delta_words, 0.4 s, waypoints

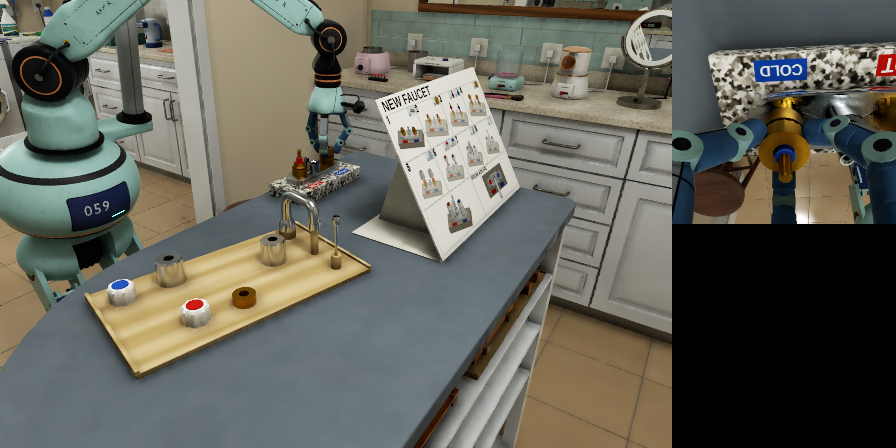R -21 373 1148, -2 100 -1, -93 -2 -37, 30, tips 0 -22 146, 19 12 146, -20 12 146. Camera 1292, 0 45 89, 100 0 0

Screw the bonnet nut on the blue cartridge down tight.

R right 0 ccw 17 open 8t500495500i504502500m496502500
